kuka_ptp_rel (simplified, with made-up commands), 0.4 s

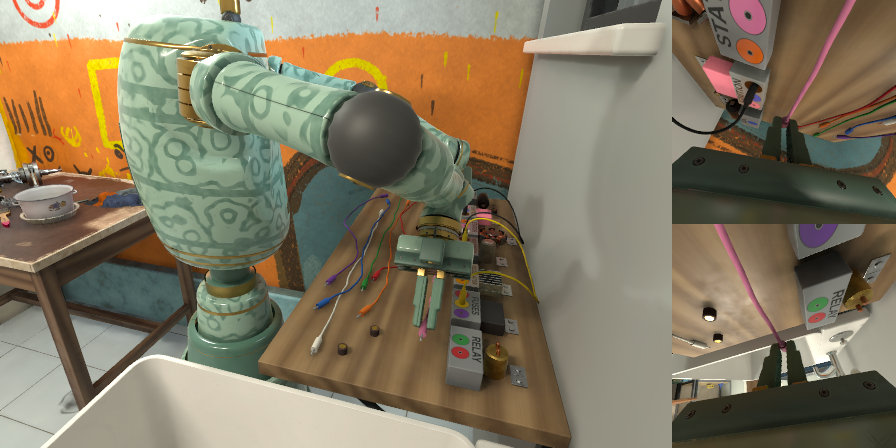R joints 91 57 -114 111 123 -138 50, 350 -416 73, -29 -62 -73, 88 -47 5, 9. L joints 85 -4 -107 56 99 -123 0, 576 99 72, 28 64 -72, -94 33 -8, 9. Torso joints 353. Base. Camera 169 -867 433, 10 91 -40, 99 -11 0

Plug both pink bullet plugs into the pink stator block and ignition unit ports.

R: PTP_REL {A1 7.63, A2 8.03, A3 8.79, A4 5.40, A5 -0.43, A6 8.47, A7 3.76}
R: GRIP(0.0)
L: PTP_REL {A1 6.61, A2 8.59, A3 8.64, A4 5.01, A5 3.75, A6 7.53, A7 10.07}
L: GRIP(0.0)
